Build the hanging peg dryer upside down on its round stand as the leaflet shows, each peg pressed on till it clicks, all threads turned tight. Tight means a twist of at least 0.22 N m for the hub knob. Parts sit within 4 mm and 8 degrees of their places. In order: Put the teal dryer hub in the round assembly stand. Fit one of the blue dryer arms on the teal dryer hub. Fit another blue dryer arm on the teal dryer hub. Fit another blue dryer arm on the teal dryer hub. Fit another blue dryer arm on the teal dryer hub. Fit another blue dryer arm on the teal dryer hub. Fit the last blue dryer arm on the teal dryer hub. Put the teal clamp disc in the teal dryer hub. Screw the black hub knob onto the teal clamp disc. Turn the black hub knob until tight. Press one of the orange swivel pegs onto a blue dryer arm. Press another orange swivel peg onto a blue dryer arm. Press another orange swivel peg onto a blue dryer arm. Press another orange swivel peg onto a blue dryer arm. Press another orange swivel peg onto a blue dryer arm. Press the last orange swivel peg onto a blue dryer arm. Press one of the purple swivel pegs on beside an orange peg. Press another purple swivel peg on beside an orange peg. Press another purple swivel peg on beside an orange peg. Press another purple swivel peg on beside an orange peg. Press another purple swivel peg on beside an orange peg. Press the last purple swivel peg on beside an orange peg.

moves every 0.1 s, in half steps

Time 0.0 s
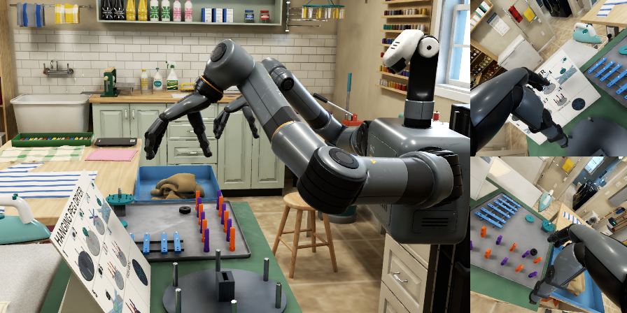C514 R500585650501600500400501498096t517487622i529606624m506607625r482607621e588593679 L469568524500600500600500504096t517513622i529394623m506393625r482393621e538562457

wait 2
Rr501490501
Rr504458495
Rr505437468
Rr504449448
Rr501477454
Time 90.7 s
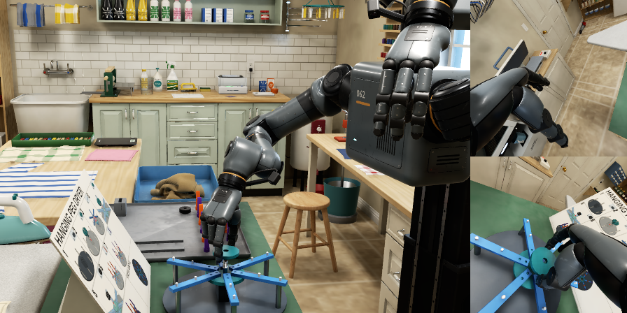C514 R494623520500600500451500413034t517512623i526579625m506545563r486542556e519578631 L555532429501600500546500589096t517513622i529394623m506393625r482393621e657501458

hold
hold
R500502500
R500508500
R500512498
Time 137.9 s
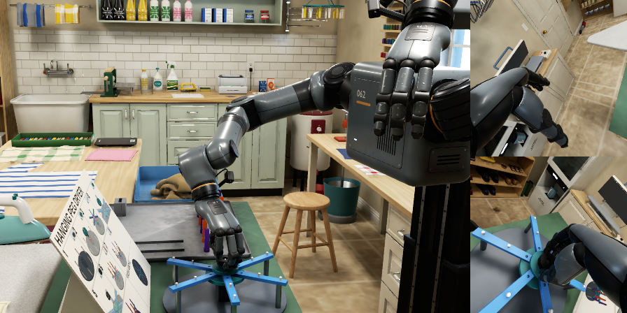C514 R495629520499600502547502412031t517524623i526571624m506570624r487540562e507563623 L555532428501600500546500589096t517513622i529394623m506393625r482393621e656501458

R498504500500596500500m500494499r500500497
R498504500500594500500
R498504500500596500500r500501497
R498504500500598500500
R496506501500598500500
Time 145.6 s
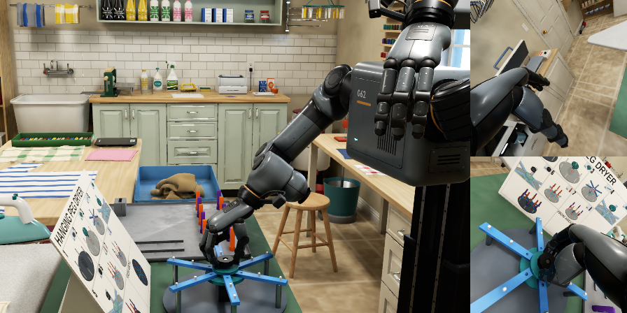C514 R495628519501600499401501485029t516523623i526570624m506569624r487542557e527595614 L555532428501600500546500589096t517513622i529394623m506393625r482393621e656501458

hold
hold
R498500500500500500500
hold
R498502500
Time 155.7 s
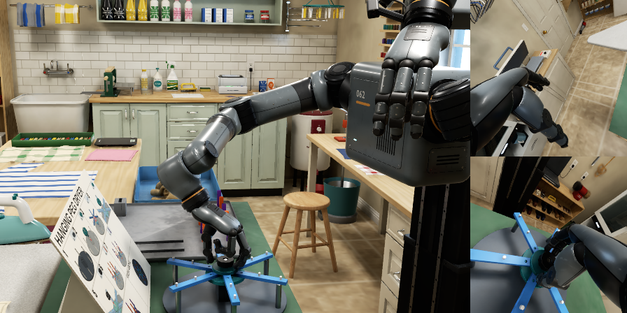C514 R494629521499600499598500482047t517515624i526579625m506579624r487540567e501561601 L555532428501600500546500589096t517513622i529394623m506393625r482393621e656501458

R502498500500404500500
R500498498502444500500
R500498500502482501500
hold
hold
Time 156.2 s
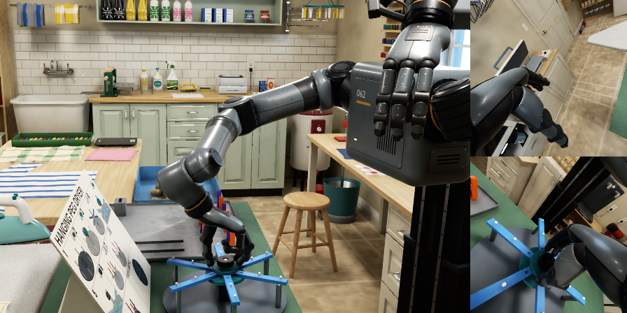C514 R494629520500600499596500527047t517515624i526579625m506579624r487540567e501559590 L555532428501600500546500589096t517513622i529394623m506393625r482393621e657500458

hold
R501500498t500501500i500499500m500499500
Rt500505500i500495500m500495500
hold
Rt500505500i500495500m500495500
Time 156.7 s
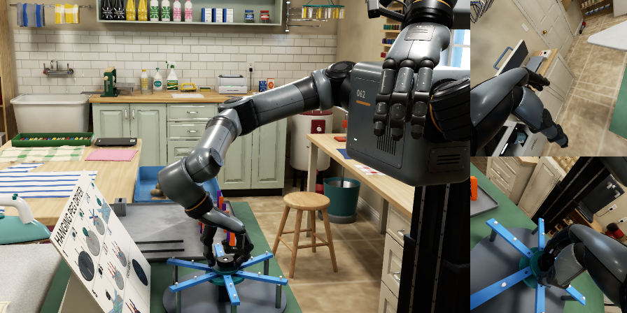C514 R494629520500600499596501527040t517518624i526575625m506575624r487540567e501559590 L555532428501600500546500589096t517513622i529394623m506393625r482393621e656500458

Rt500504500i500495500m500495500
R500500502500502500500t500504500i500495500m500495500
R500500500500504500500t500504500i500495500m500501500
R500500500500530500500t500502500i500499500m500499500
R500500502500568500500t501511497i500494498m500494498r500500498
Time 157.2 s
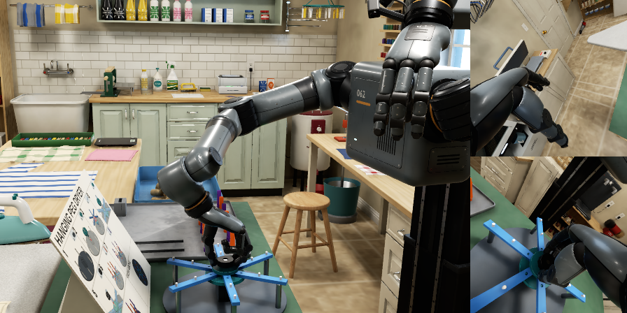C514 R494629520499600499598501517033t517522624i526571625m506572625r487540567e501560592 L555532428501600500546500589096t517513622i529394623m506393625r482393621e657500458

R499502504500590498500t502518495i499491497m500490497r500500497
R499500504500596498500t502519495i499490498m500490497
R501500504500598500500t503521495i499489498m500489497r500500497
R500502502502600500500t503523493i499488497m500488496r500500497
R500502500502600500500r500500497
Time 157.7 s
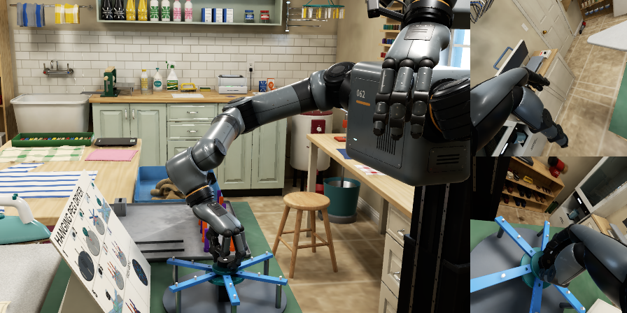C514 R495629521499600501575501434029t516525623i526570625m506571624r487540562e504563615 L555532429501600500546500589096t517513622i529394623m506393625r482393621e656500458

R500504500502600501500r500500497
R498504500500598502500r500500497
R498504500500596500500
R498504500500594500500r500501498
R496504501500596500500
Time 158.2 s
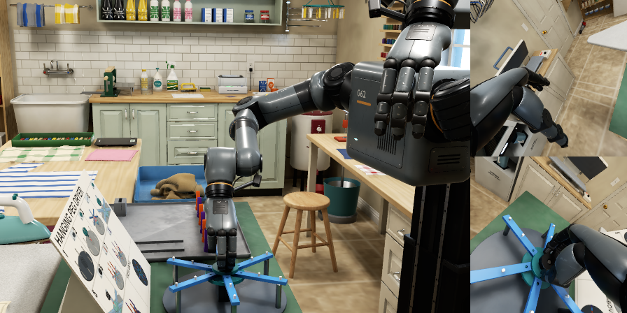C514 R496629520500600503494503400029t513525623i526569624m506571624r487540558e511566630 L555532428501600500546500589096t517513622i529394623m506393625r482393621e657500458

R496504501500580500500
R494502501500554500500r500501499
R498500500500474500500
hold
hold
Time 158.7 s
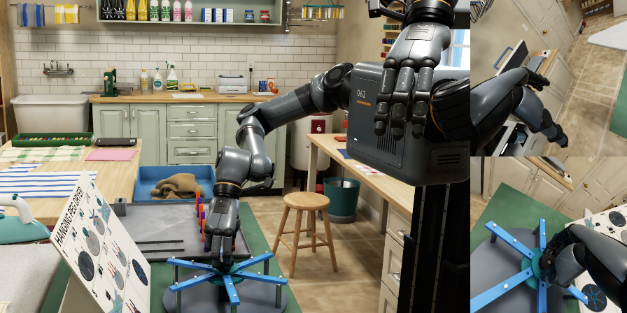C514 R496629520501600502475502403029t514524623i526569624m506570624r487542557e514570631 L555532428501600500546500589096t517513622i529394623m506393625r482393621e656500458

hold
hold
R500500500500514500500t506530490i499485496m500485495r500501499
R500500500500528500500t506531489
R499500502500532500500i499485496
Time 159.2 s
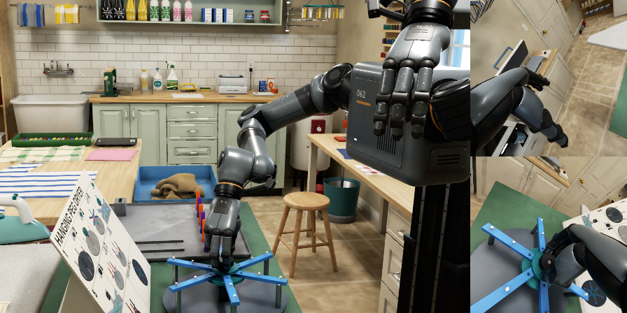C514 R496629520502600502466502406028t512525623i525568624m506570624r486543556e515572631 L555532428501600500546500589096t517513622i529394623m506393625r482393621e656500458

R499502502502530500500t509531489m500484494
R497502503502530500500
R498500500500492500500
R499500502t514532489
hold
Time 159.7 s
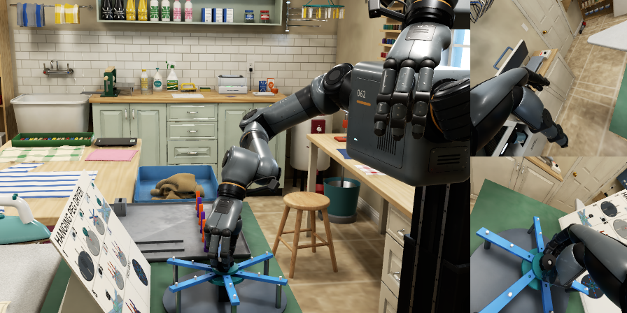C514 R496629520502600501460502408028t511525623i525568624m506571624r486543556e516574631 L555532428501600500546500589096t517513622i529394623m506393625r482393621e657500458

hold
R500500500500502500500
Rt507520495i499491498m500490497
Rt501504500i500499500m500498500
Rt500499500i500501500m500501500
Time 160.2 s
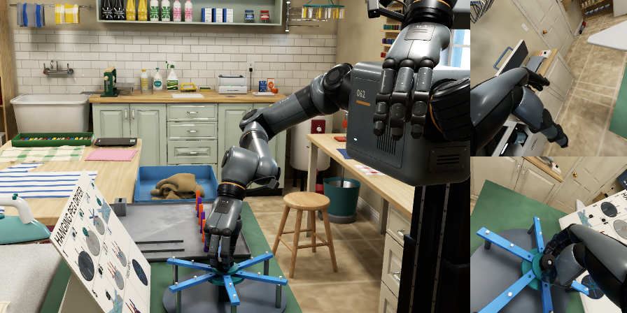C514 R496629520502600501460502408030t510523623i526569625m506571625r486543556e516574631 L555532428501600500546500589096t517513622i529394623m506393625r482393621e656500458

Rt501499500i500502500m500501500
Rt501499500i500502500m500502500
Rt501498500i500502500m500502500
R500492502t502492500i501507500m500507500r500499503
R500470500t504492500i501509500m500507500r500498506
R502460500t504494501i501506500m500504500r500498507
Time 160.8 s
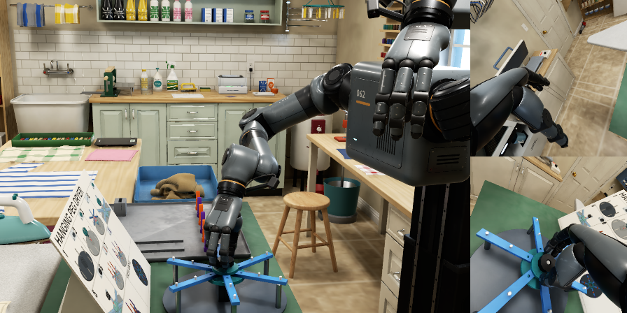C514 R496626520502600501459502409045t513516623i526577625m506579625r487542559e516573631 L555532429501600500546500589096t517513622i529394623m506393625r482393621e656500458

R502474500t504498501i500502500m500500499r500499506
Rm500499500r500499505
hold
Rt501501500
R497494507500496500500t500506500i500496500m500496500
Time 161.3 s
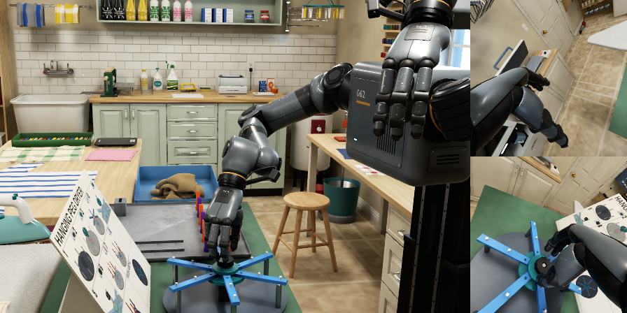C514 R496623520502600501459502409048t517514624i526579625m506579625r487540566e515572631 L555532428501600500546500589096t517513622i529394623m506393625r482393621e656500458

R496482526500488500500t500511500i499490500m500490500
R492476551500476500500t500507499i500497500m500497499
R486478581500460500500t500501500i500499500m500499500
R483484603500448500500t500502500i500496500m500497500
R480490614500442500500t501510498i499493499m500494499r500500499
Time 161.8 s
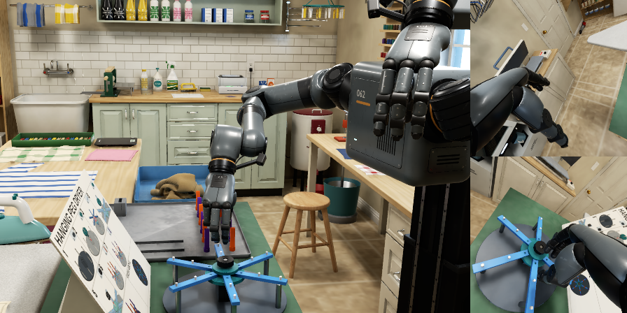C514 R493618536501600502487502401035t517522624i526573625m506573625r487540566e518555645 L555532428501600500546500589096t517513622i529394623m506393625r482393621e657500458

R478494614500440500500t500502500i500497500m500498500r500500501
R477496612500436500500t500505499i500497499m500497499r500501500
R479500612500432498500t501513496i499493498m500493498r500501498
R477504612499430496500t500502500i500498500m500499500r500500499
R478504614500430498500t500494501i500503501m500502501r500500501
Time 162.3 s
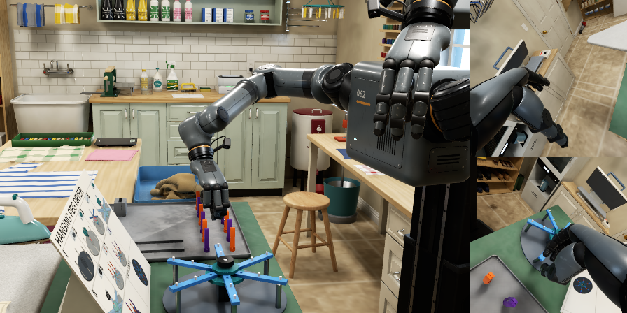C514 R487618568500600501546501411013t517535621i525564623m506565623r487541565e524543654 L555532428501600500546500589096t517513622i529394623m506393625r482393621e656500458

R479508618500428498500
R479510618501426498500r500500501e492502494
R479514618501428498500e492502494
R476514617502430500500e492504494
R477520619502432500500
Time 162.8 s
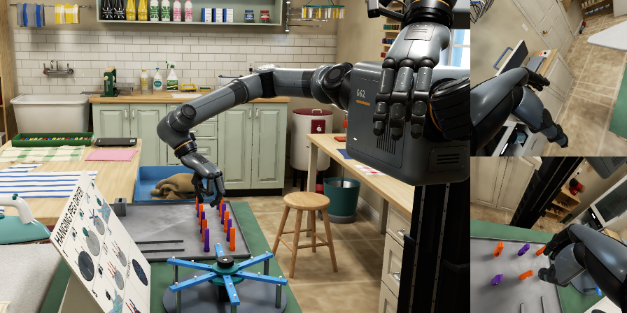C514 R481620600500600500591500459027t517525623i525569625m506569624r487540567e524543653 L555532428501600500546500589096t517513622i529394623m506393625r482393621e657500458

R477522619504434499500
R481526618504440499500
R484532605504448499500
R486534579504460499500
R490534552502472500500
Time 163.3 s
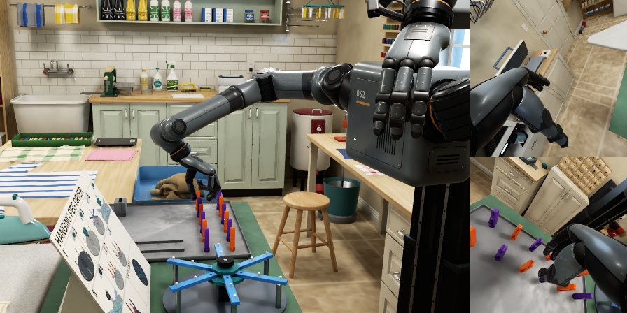C514 R475627628501600501600499509027t517525623i526569625m506569624r487540567e524546653 L555532429501600500546500589096t517513622i529394623m506393625r482393621e657501458

R495522524
R499508506
hold
hold
R502508501t500503500i500497500m500497500
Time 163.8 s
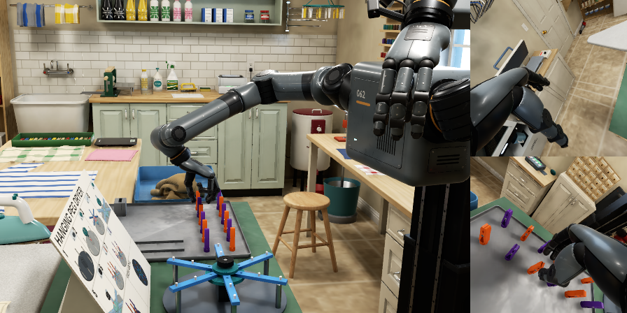C514 R475630631501600501599499514027t517525623i525569625m506569624r487540567e524547653 L555532428501600500546500589096t517513622i529394623m506393625r482393621e656501458

R502520501i500499500m500499500
R500536502t501514497i499493498m500494498r500500498
R500544502t500502500i500498500m500498500r500499500
R500530500t501508498i500495499m500496499r500500499
R500510500t499495502i500502501m500501501r500500501
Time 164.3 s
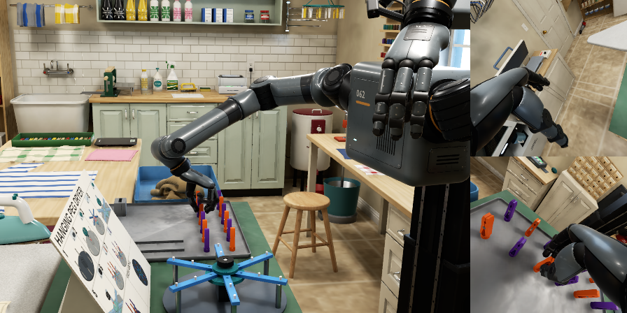C514 R475638631501600501599498514013t518534622i525563624m506564623r487540566e523551651 L555532429501600500546500589096t517513622i529394623m506393625r482393621e656501458

Rt500503500i500499500m500498500r500501500
Rt501511497i500495499m500494498r500500498
Rt500497501i500501501m500501501r500500501
Ri500502501
Rt499491502i500503501
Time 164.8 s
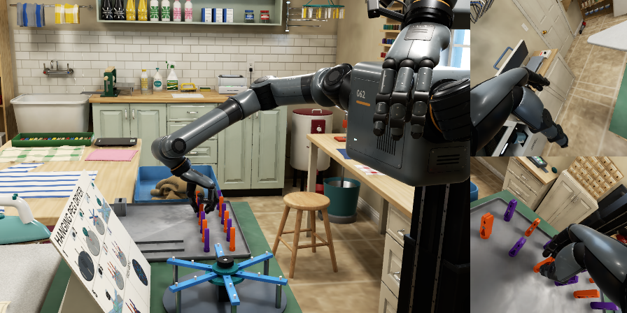C514 R475638631501600501599499514017t517531624i525564625m506564625r487540567e523551651 L555532428501600500546500589096t517513622i529394623m506393625r482393621e656501458

Rt499496500i500501500
Rt500499500
Rt500506500i499494500m500495500
hold
Ri499494500m500494500
Rt500505500i499493500m500494500
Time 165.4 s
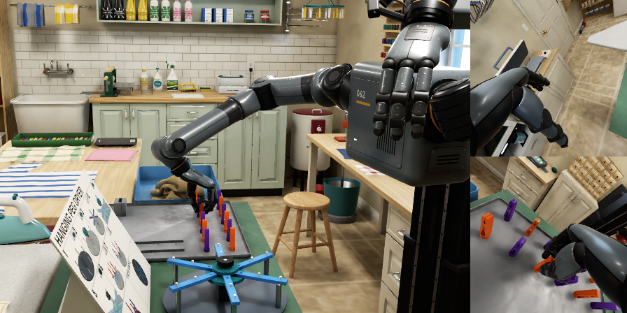C514 R475638631501600501599499514010t517533624i525560625m506560625r487540567e523551651 L555532428501600500546500589096t517513622i529394623m506393625r482393621e656501458

Rt500501500i500497500m500494500
Rt501506498i500496498m500498498r500500499
Rt502518493i499492496m500494496r500500497
Rt503528489i499488495m500490494
R503486497t503528488i499486494m500488494r500500497e499484502
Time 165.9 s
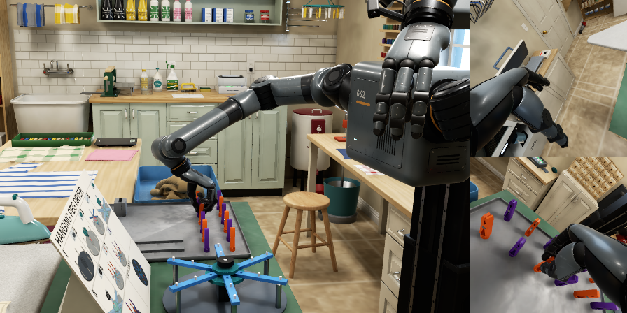C514 R475638631501600501599499514002t518538623i524555624m506558624r487540565e523551651 L555532428501600500546500589096t517513622i529394623m506393625r482393621e656501458

R509462494t501518493i499491497m500489495r500500497
R521446476t501515494i499493497m500489495r500500497
R539446450r500500497
R548450425t501517493i499492497r500500497
R542458410502498500500t501520492i499491497m500488494
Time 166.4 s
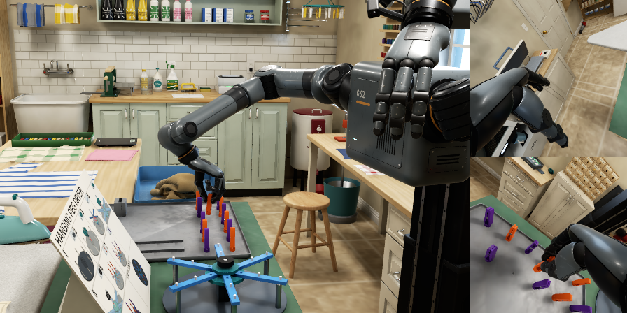C514 R483626621501600501599499514002t518538623i524555624m506558625r487540560e526543655 L555532429501600500546500589096t517513622i529394623m506393625r482393621e656500458

R530468402t501522490i499489496m500486493r500501497
R521472396t501523489i499489495m500486492
R514474396
R512478394t501520491i499491496m500487493r500501499
R509480393t500515495i500494498m500489495e458524452
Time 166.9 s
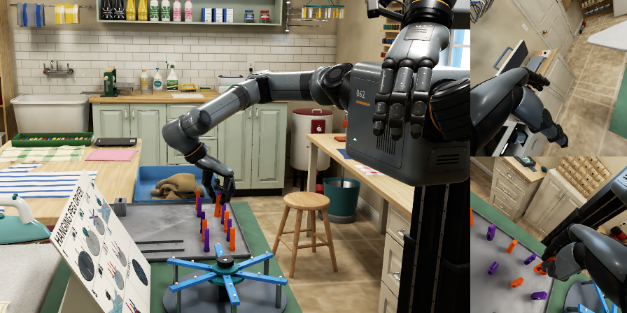C514 R488618593501600502599499515001t518539622i524554624m506558624r487542557e519547648 L555532429501600500546500589096t517513622i529394623m506393625r482393621e656500458

R508482393498500500500r500501499e456520447
R506484394t500515494e460522444
R506484394t500516494e460524436
R505486392t500518493i499492497m500488494e460522427
R508488393t500517493i499493497e461506423
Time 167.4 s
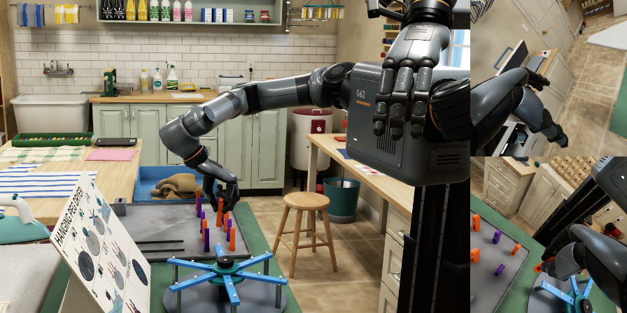C514 R490614563500600502599499515001t517538623i524554624m506558624r486543556e507554630 L555532428501600500546500589096t517513622i529394623m506393625r482393621e656501458

R509488391t501519492i499491496m500487493e462492417
R509488393498498500500t501522490m500486492e469500415
R509492393t501523489i499490495m500485492e477508413
R509494391i499490496e484510407
R511496392t500520491i499491496m500486493e490506406
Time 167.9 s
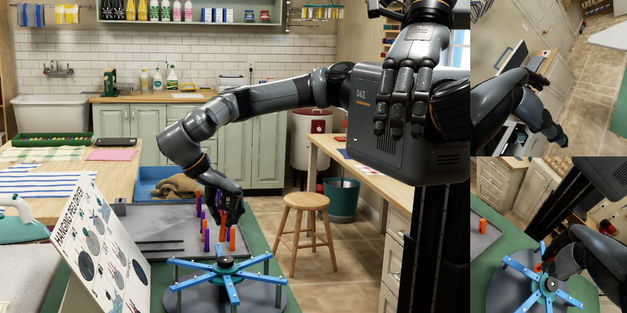C514 R493611533500600502599499516001t517539622i524554624m506558624r486543556e500554606 L555532428501600500546500589096t517513622i529394623m506393625r482393621e656500458

R513496392t501523490i499490496m500485492e495500402
R516502395498500500500
R516506395
R514516410
R511528436
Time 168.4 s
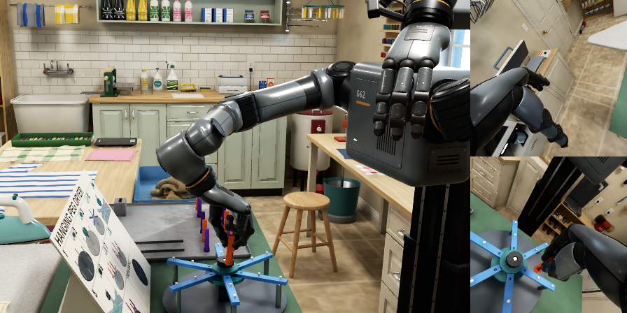C514 R497613505500600502599499516001t517539622i524554624m506558624r486543556e502555578 L555532428501600500546500589096t517513622i529394623m506393625r482393621e656501458

R506528466
R500514490
Rt500520492i499492497m500486493
R499500502t499515495i500495498m500489495
hold
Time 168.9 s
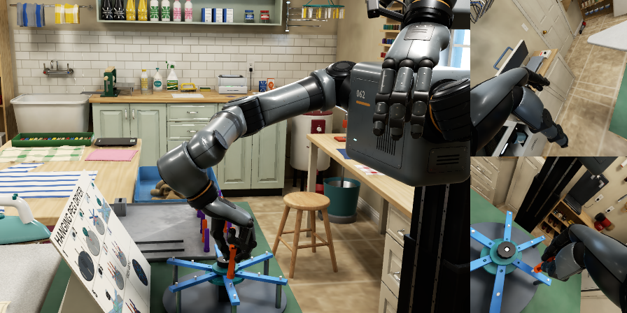C514 R498616501500600501599500516001t517538623i524554624m506558624r486543556e504557573 L555532429501600500546500589096t517513622i529394623m506393625r482393621e656501458

R500502500500494498500t499515494m500488494
R498504500499482496500
R496506501501472494500
R498508500501470494500e512488464
R498510500501470496500e512482464
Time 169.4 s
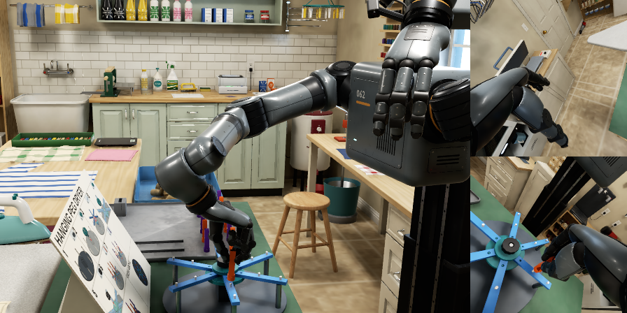C514 R497618501504600502594496533002t517538623i524554624m506558624r486543556e506556567 L555532428501600500546500589096t517513622i529394623m506393625r482393621e656501458

R498508500499470496500t500517494i500494498e510478463
R498508500499472494500e512480464
R499508502501472494500e515482461
R499506502501478496500m500487493e513486468
R498506500
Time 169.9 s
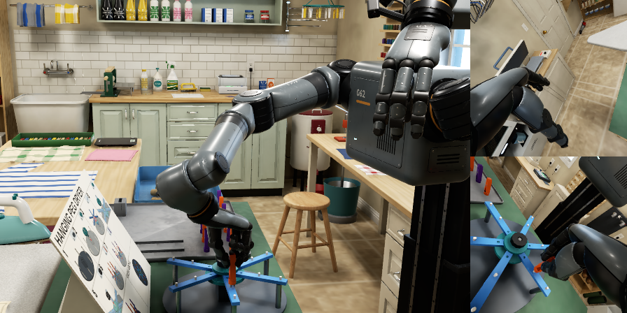C514 R497620501508600504582491556002t517538623i524554624m506558624r486543556e510551558 L555532428501600500546500589096t517513622i529394623m506393625r482393621e657500458

R500508500
R500510502500500502500t500518492i500493497
Rt500520491i499492496m500486492
R498510500500500500500t500523490i499491496m500484492
hold
